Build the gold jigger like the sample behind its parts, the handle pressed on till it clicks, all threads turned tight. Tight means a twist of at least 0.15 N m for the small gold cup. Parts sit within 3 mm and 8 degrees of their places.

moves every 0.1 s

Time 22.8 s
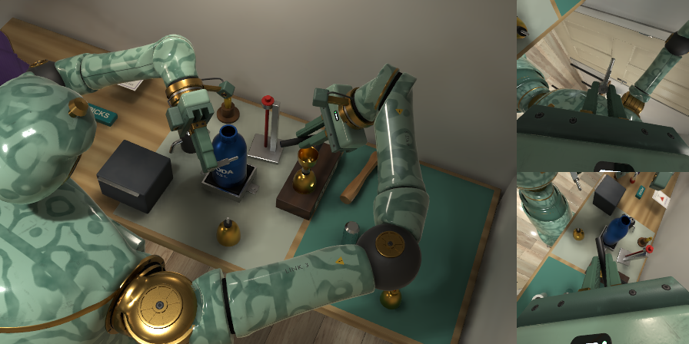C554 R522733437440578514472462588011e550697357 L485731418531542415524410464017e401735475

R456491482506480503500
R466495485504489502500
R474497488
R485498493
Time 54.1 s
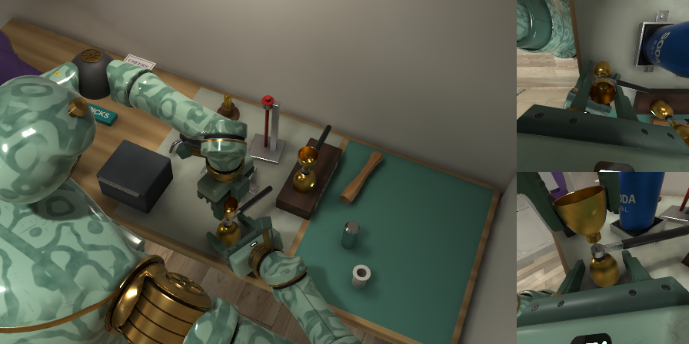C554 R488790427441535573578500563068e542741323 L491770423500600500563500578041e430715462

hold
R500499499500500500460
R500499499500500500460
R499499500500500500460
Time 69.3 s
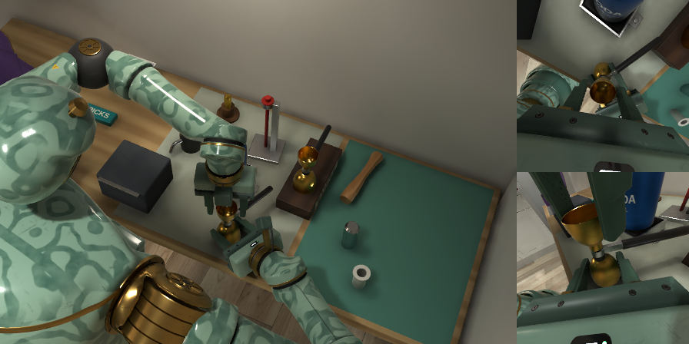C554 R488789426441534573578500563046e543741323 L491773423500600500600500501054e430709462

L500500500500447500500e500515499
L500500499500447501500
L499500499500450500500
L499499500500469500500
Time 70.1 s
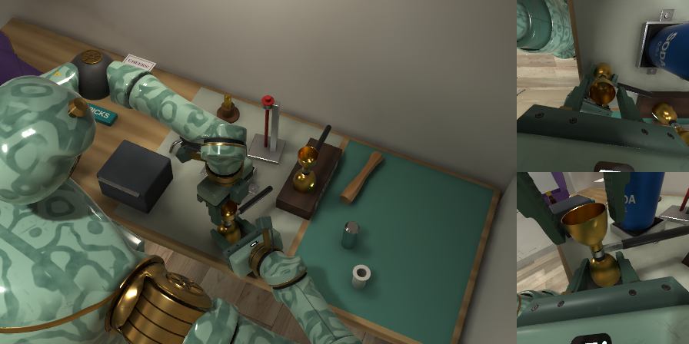C554 R488789426441534573578501563046e543741323 L491773423500600500562500578041e429716462

hold
hold
L500499499500504500493
L500499499500523500504
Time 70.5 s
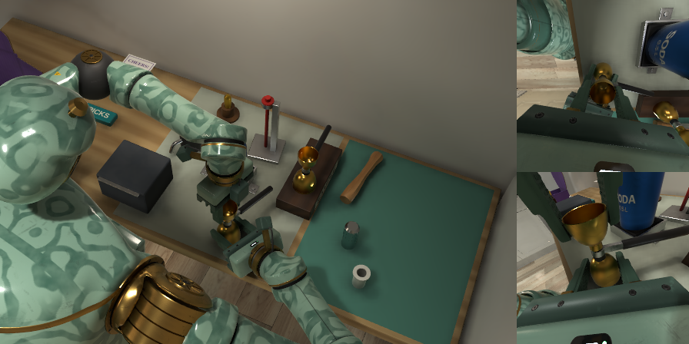C554 R488789426441534573578501563046e543741323 L491773423500600500568500573041e429716462

L500499499500543500500
L500499500500551500500
L499499500500553500500
L499499500500553500500
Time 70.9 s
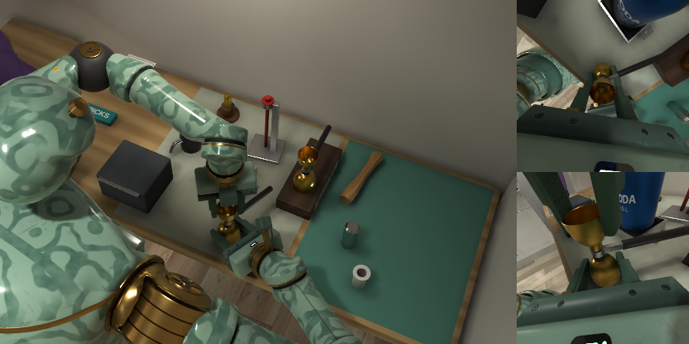C554 R488789426441535573578500563046e543741324 L491773423500600500600500506041e430710462

L499499500500553500500
L500498500500553500500
L500498500500553500500
L500498500500553499500
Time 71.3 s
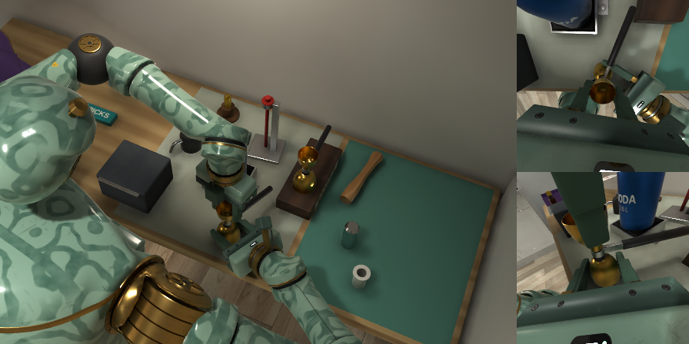C554 R488789426441534573578500563046e543741324 L491773423499600500573500432041e431705462

L499498499500553499500
L499498499501553499500
L500498499501553500500
L500498500500553500500
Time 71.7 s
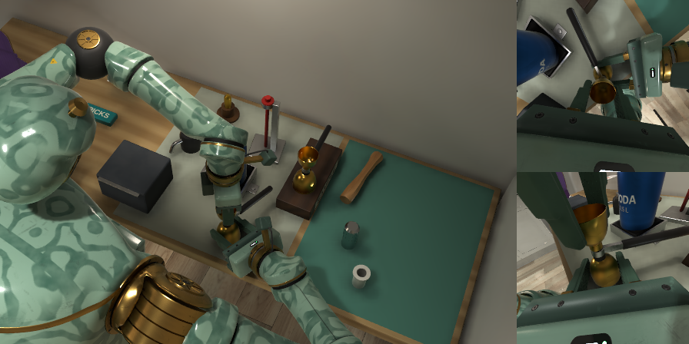C554 R488789426441534573578500563046e542741323 L491773423500600500512500401041e431701461

R500500500500500500500 L499498500500554500500
L499498500500554500500
L499498500501553500500
L500498499501553500500
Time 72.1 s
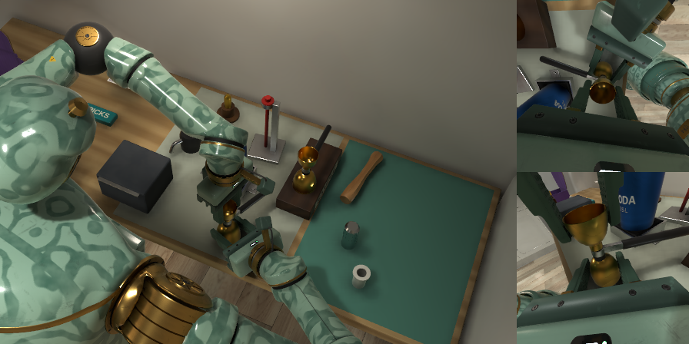C554 R488789427441534573578500563046e542741323 L491773423500600500436500423041e431697460

L500498499500553500500
L500498500500554500500
L500498500500552500500e499497500
L500498500500553500500
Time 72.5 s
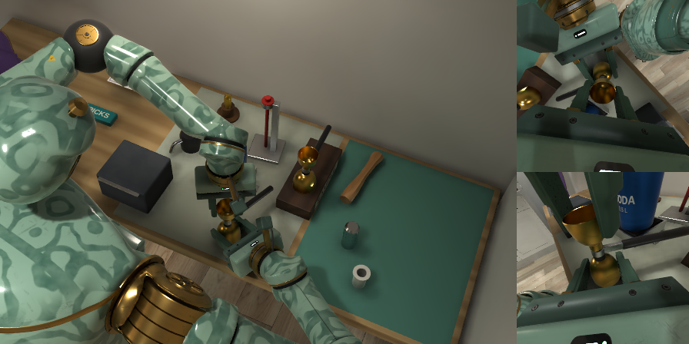C554 R488789427441534573578500563046e542741323 L491773423500600500400500502041e432695459

R499501499 L500498500500553500500
L499498500500554500500
L500498500501553500500
L500498500501553500500
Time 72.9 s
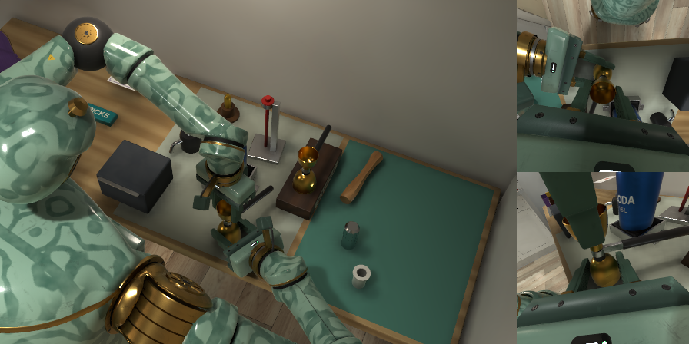C554 R488789427441534573578500562046e542741323 L491773423500600500425500566041e432693459

L500498500501550500500
L500498500500531500500
L500498499500510500500
hold
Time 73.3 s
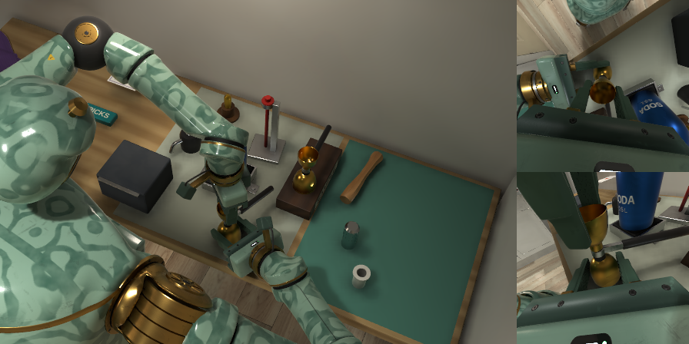C554 R488789427441534573578500563046e542741323 L491773423500600500464500593041e432692458

hold
L500498500500500500513
hold
hold
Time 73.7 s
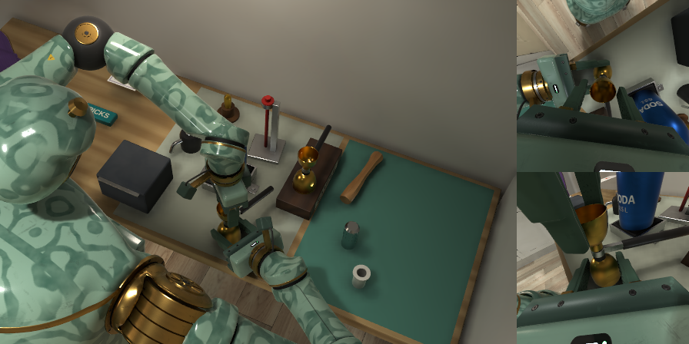C554 R488789426441534573578500563046e542741323 L491773423500600500464500593054e433692458

hold
L499500500500496500500
L499500500500478500500
L499499500499458500500
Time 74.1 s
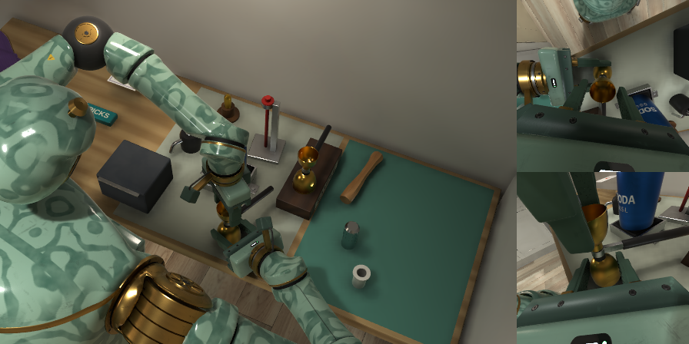C554 R488789426441534573578500563046e542741323 L491773423500600500444500583054e432692458

L500499500499448500500
L499500499500446500500
L499500499500447500500
L500500500500447500500e498508504
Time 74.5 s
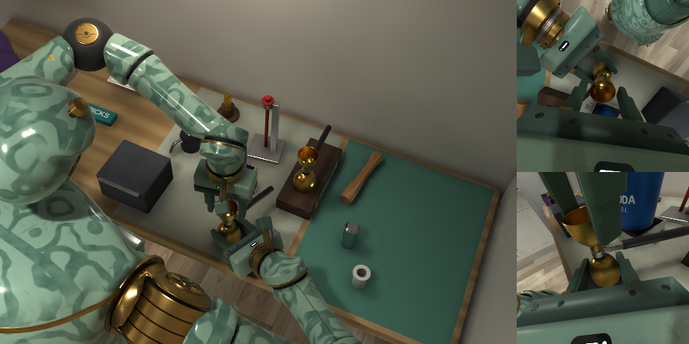C554 R488789426441534573578500563046e542741323 L491773423500600500404500527054e432693459

L500500500500447500500
L500500500500447500500
L499499500500447500500
L499499500500447500500
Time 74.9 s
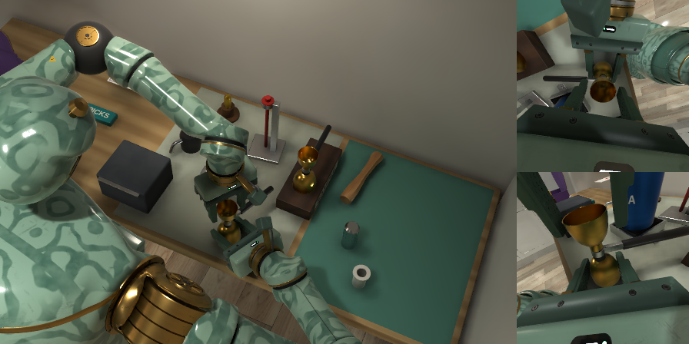C554 R488789426441534573578500563046e542742323 L491773423500600500414500449054e432697460

L499500500500447500500
L499500500500446500500
L500500500500446499500
L500499500500447499500
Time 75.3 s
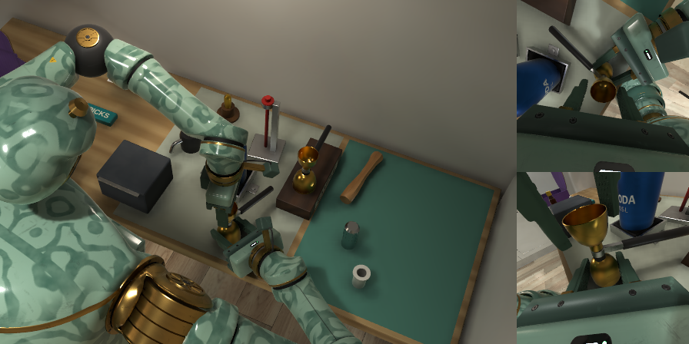C554 R488789426441534573578500563046e542742323 L491773423500600500487500401054e431699461

L499500499500447500500
L499500499499447500500e499512502
L500500500500446500500
L499500500500447500500
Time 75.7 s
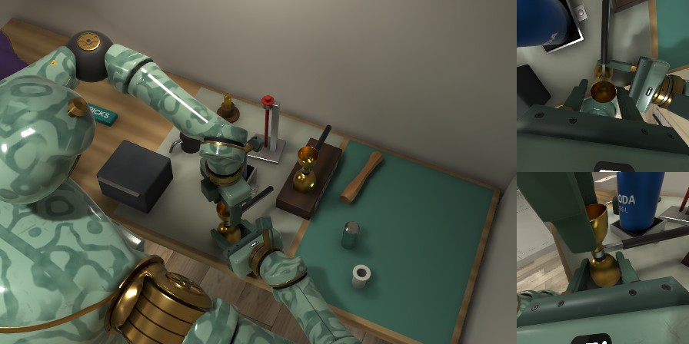C554 R488789426441534573578500563046e542741323 L491773423500600500562500422054e431703462

L499500500500447500500
L500500500500446500500
L500499500500447500500
L499500500499448500500
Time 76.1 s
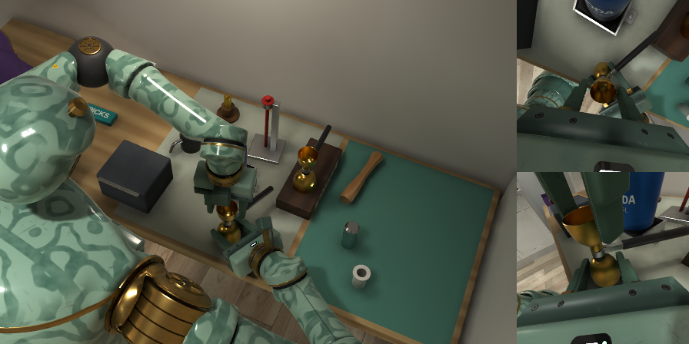C554 R488789426441534573578500563046e542741323 L491773423500600500598500480054e430707462

L499500500499446500500
L499500500500447500500
L500499499500446500500
L500500499500450500500e500515499
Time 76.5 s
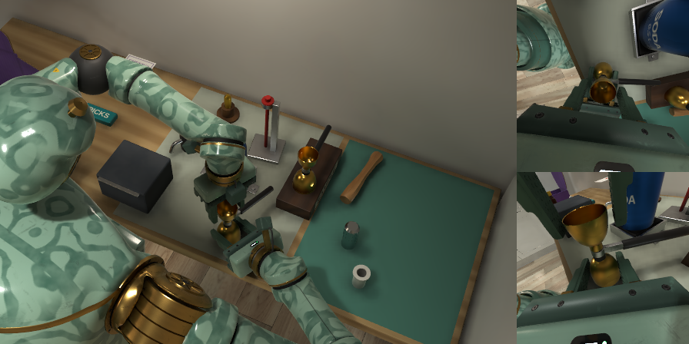C554 R488789426441534573578500563046e542741323 L491772423500600500576500565054e430712462

L500500500500470501500
L500500500500490500500
hold
L499500500500500500483
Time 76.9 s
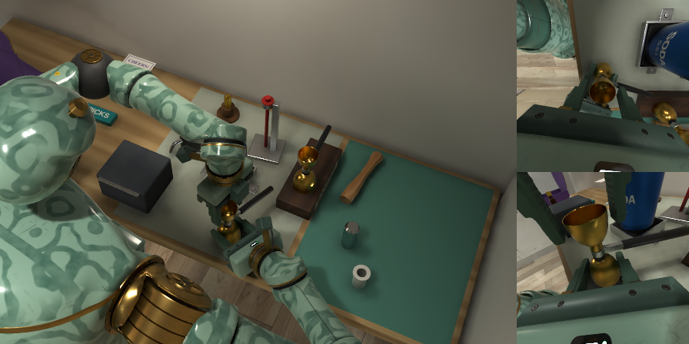C554 R488789426441534573578500563046e542742323 L491773423500600500563500578054e429715462

hold
hold
hold
L499499500500504500500
L499499500500523500494
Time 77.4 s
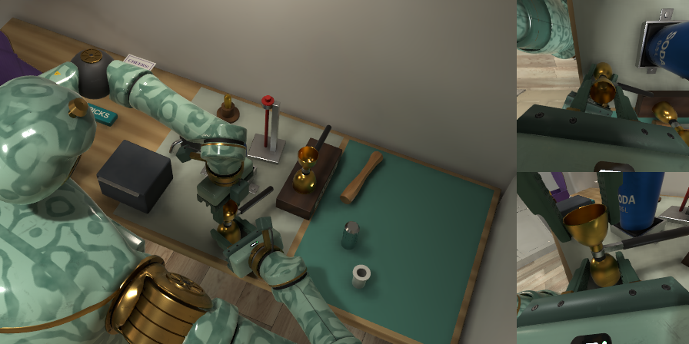C554 R488789426441534573578500563046e542741323 L491773423500600500564500577041e429715462

L500499500500543500500
L500499499500552500500
L500499499501552500500
L499499500501553500500
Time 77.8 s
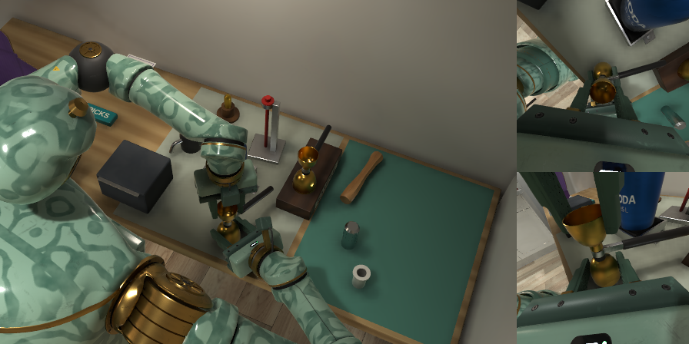C554 R488789426441534573578500563046e542742323 L491773423500600500599500516041e430710462

L499499500500553500500
L499499500500553500500
L500499500500553500500
L500499500500554500500
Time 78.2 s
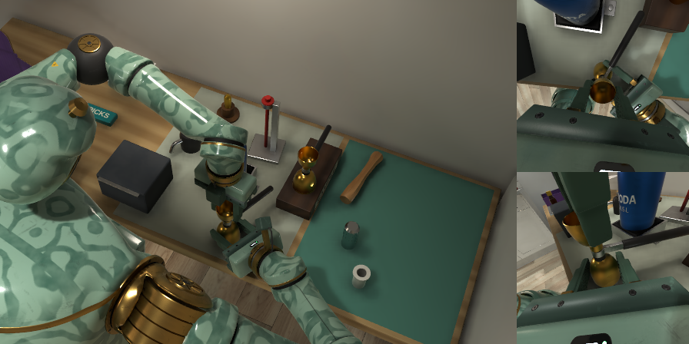C554 R488789426441534573578500563046e542741323 L491773423500600500580500440041e431705462

L500498500501554500500
L499498500501553499500
L499498500500553499500
L499498500500554500500
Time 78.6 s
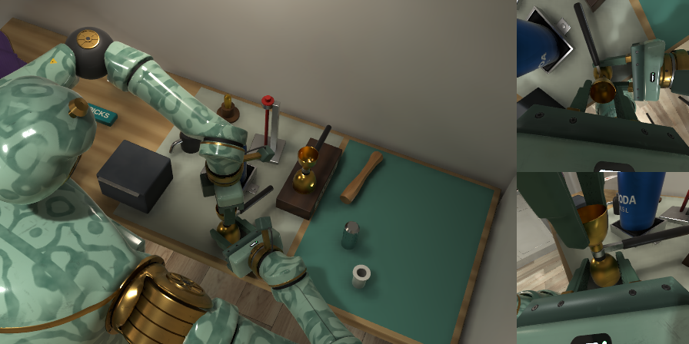C554 R488789426441534573578500563046e542741323 L491773423500600500512500401041e431701461

L500498499501554500500
L500498499501552500500
L500498500501553500500
L500498500500554500500
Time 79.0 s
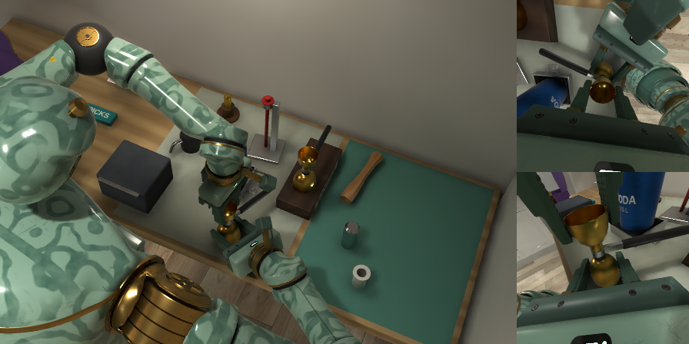C554 R488789426441534573578500563046e542742323 L491773423500600500437500423041e432697460

L500498500500553500500
L500498500500553500500
L499498500500554500500
L499498500501553500500
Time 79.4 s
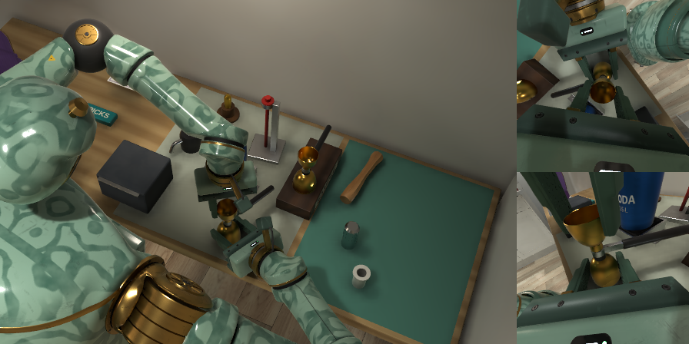C554 R488789427441534573578501563046e542742323 L491773423500600500400500492041e432695459

L500498500501553500500
L500498500500553500500
L500498500500553500500
L500498500501554500500
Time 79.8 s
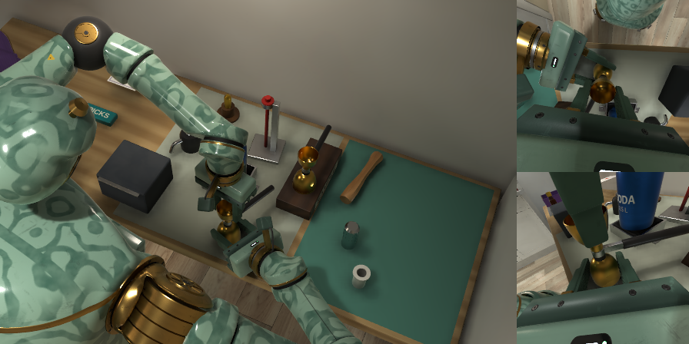C554 R488789427441534573578501562046e542742323 L491773423500600499425501566041e432693458

L500498499501550500500
L500498499501531500500
L500498500500511500500
hold
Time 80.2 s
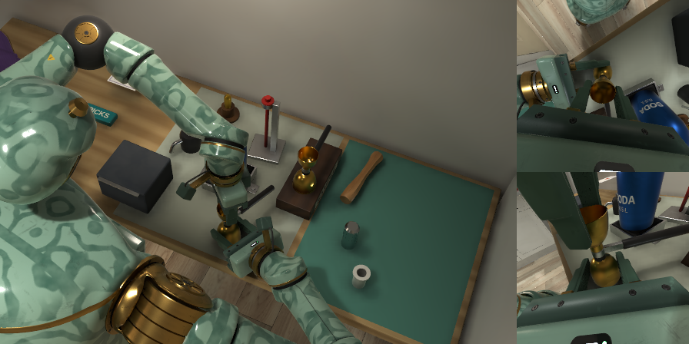C554 R488789426441534573578500563046e542742323 L491773423500600500464500593041e433691458

hold
L500498500500500500513
hold
hold
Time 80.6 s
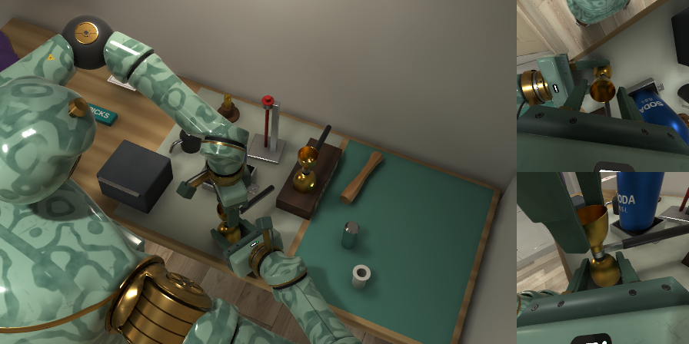C554 R488789426441534573578500563046e542742323 L491773423500600500465500594054e432691458

hold
L499500500500496500500
L499500499500477500500
L499499499500458500500e499507503
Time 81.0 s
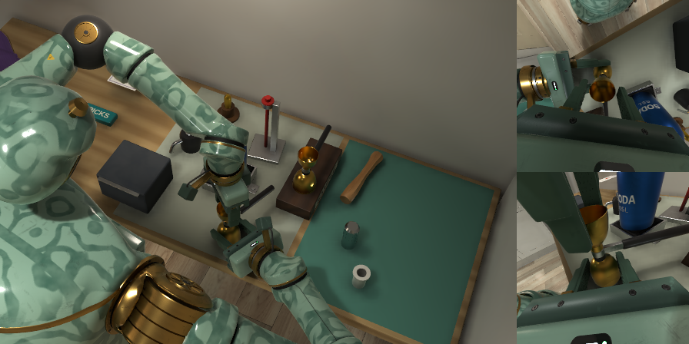C554 R488789426441534573578500563046e542742323 L491773423500600500451500587054e432692458

L500499500500448500500
L500500500499447500500
L499500499499447500500
L499499500500446500500
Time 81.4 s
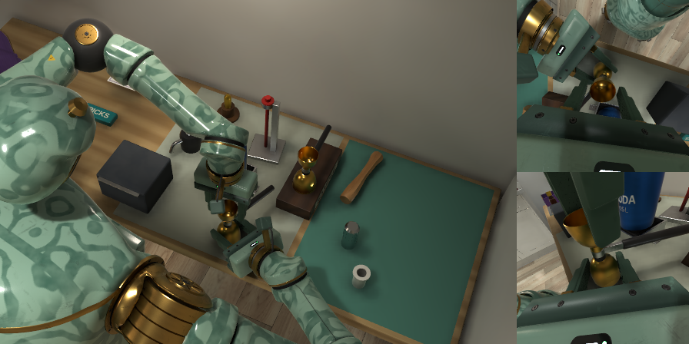C554 R488789426441534573578500563046e542741323 L491773423500600499407500537054e432694459

L500500500500446500500
L500500500500447500500
L499500500500448500500
L499499500500447500500
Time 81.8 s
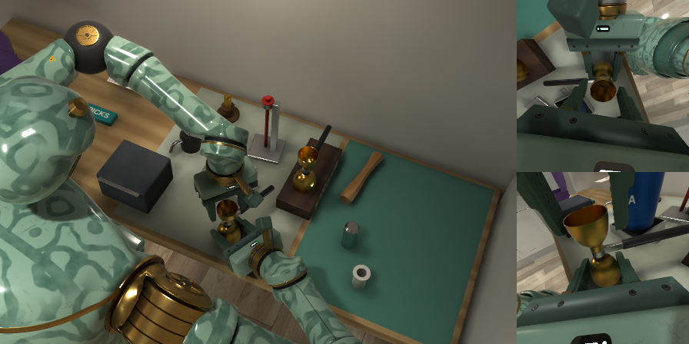C554 R488789426441534573578500563046e542741323 L491773423500600500409500458054e432696460

L500499500500447500500
L500500500500447500500
L499500500500446500500
L500500500500447500500
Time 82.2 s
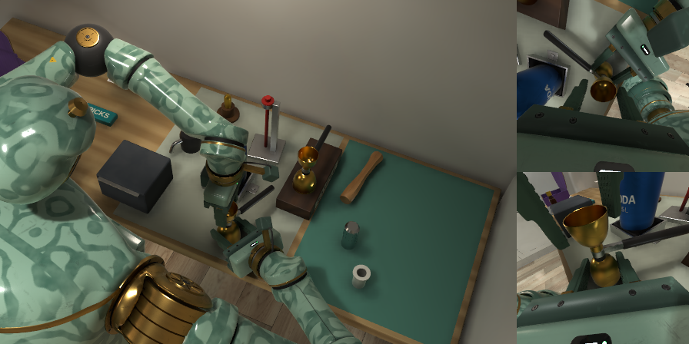C554 R488789426441534573578500563046e542741323 L491773423500600500477500403054e431699460

L500500499500446500500
L500500499500447500500
L499499500500447500500e498511503
L499499500500447500500
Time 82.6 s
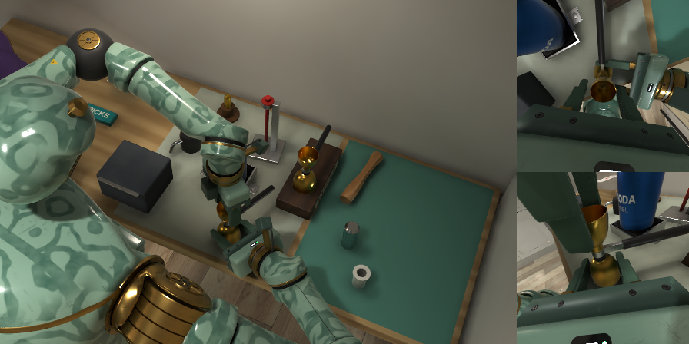C554 R488789426441534573578500563046e542741323 L491772423500600500554500416054e431703461

L499500500500447500500
L500500500500446500500
L500500500500447500500
L499500500500447500500
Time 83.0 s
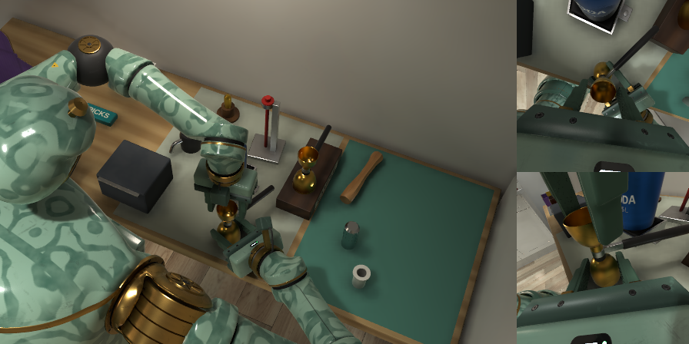C554 R488789426441534573578500563046e542741323 L491773423500600500598500481054e430707462

L499500500500447500500
L499500499500447500500
L500500499500447500500
L500500499500450500500
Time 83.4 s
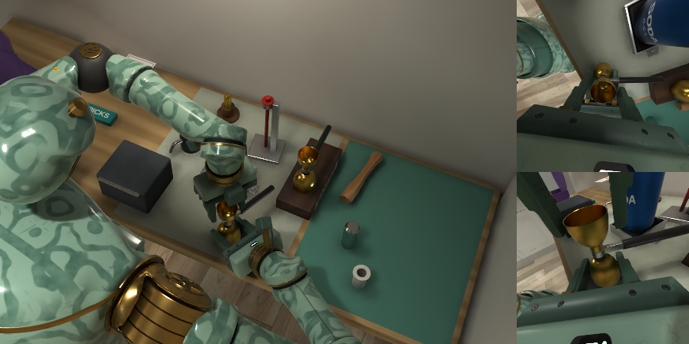C554 R488789426441534573578500563046e542741323 L491773423500600500582500558054e430712462

L500499500500469500500
L499500500
hold
L500500500500501500483
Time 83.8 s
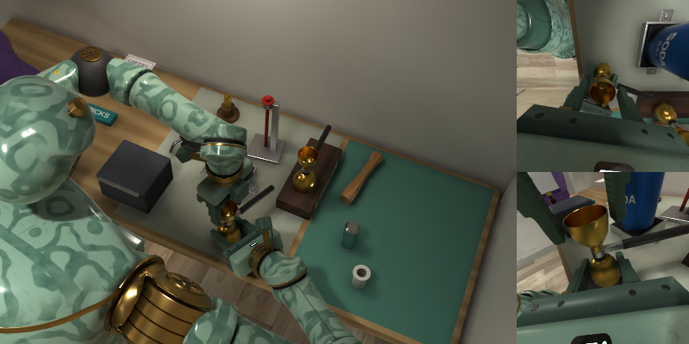C554 R488789426441534573578500563046e542741323 L491773423500600500563500578054e430714462

hold
L500499499500500500500
hold
L499499500500504500500
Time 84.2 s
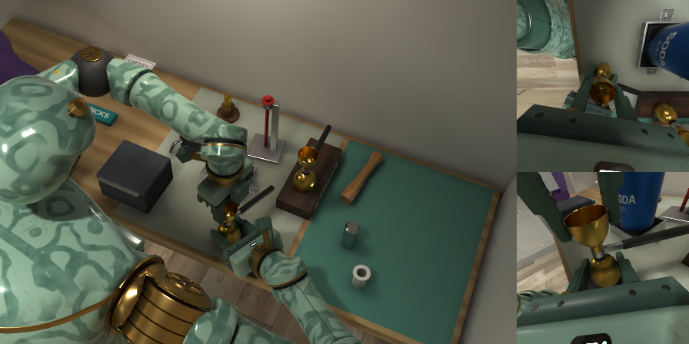C554 R488789426441534573578500563046e542742323 L491773423500600500563500578041e430714462

L499499500500522500494
L500499500500542500500
L500499499500551500500
L500499499500553500500e501491500
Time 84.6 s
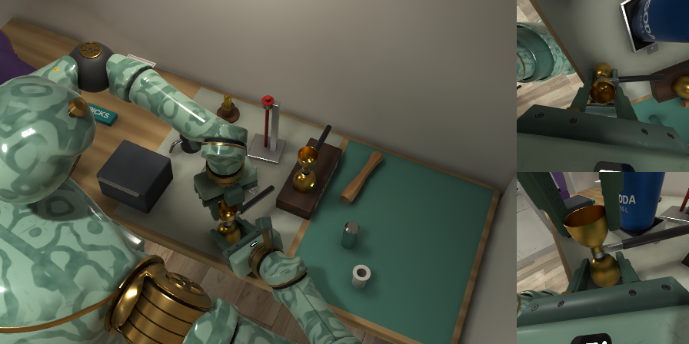C554 R488789426441534573578500563046e542741323 L491773423500600500594500535041e430710462

L499499499500553500500
L499499500500554500500
L499499500500553500500
L499498500501553500500
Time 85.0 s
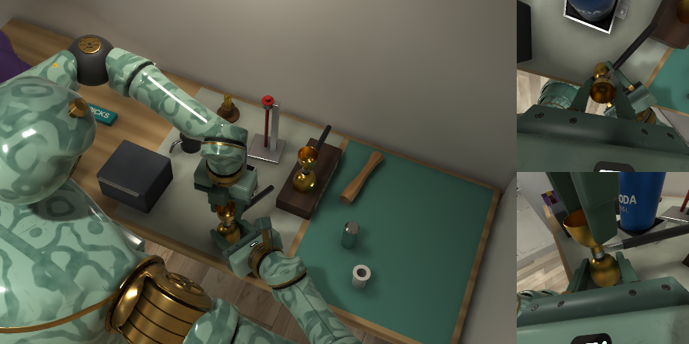C554 R487789426441534573578500563046e543741323 L491773423500600500590500457041e430706462

L499498500501553500500
L500498500500553500500
L499498500500553500500
L499498500501553500500
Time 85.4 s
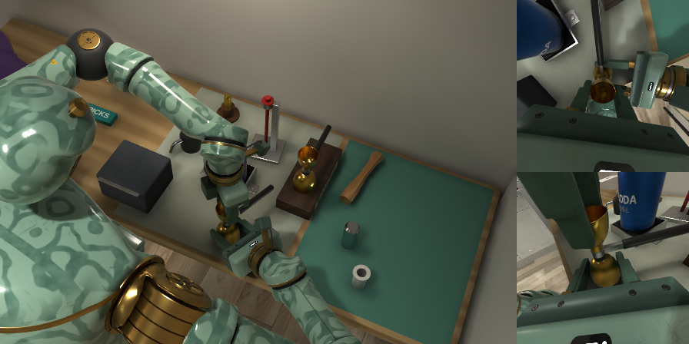C554 R487789426441534573578500563046e542742323 L491773423500600500532500405041e431701461

L499498500501554500500
L500498500501553500500
L500498500500553500500
L500498500500553500500
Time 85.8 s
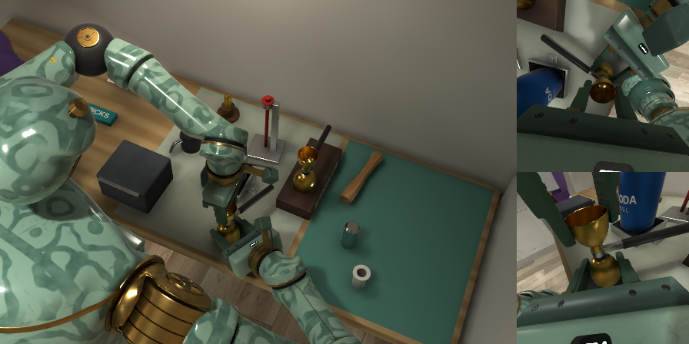C554 R487789426441534573578500563046e542742323 L491773423500600500453500412041e431698460

L499498500501553500500
L499498500501553500500
L500498500500553500500
L500498500500553500500
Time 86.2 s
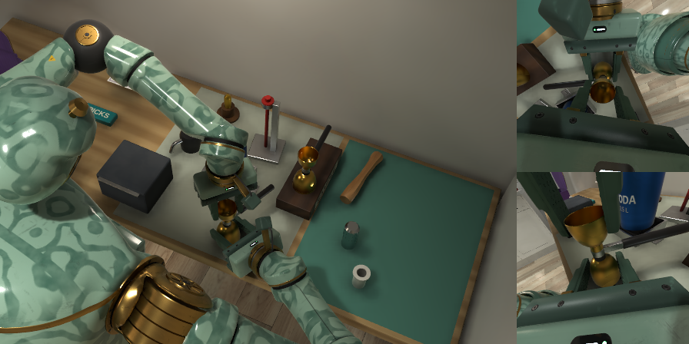C554 R488789427441534573578501563046e542742323 L491773423500600500404500472041e432695459

L500498500500553500500
L500498500500554500500
L500498500501554500500
L500498500501553500500
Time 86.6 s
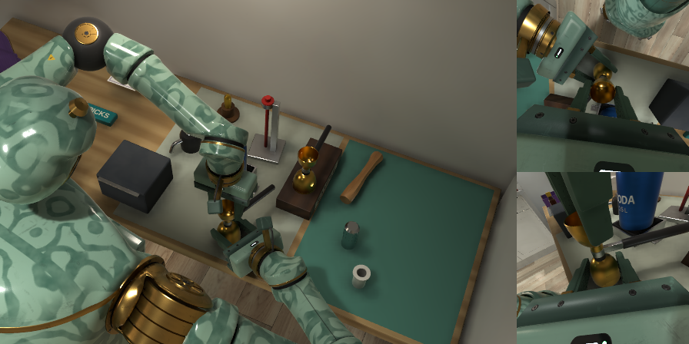C554 R488789427441534573578501562046e542742323 L491773423500600500413500550041e432693458

L500498500500554500500
L500498499500551500500
L500498500500532499500
L499499500500513500490
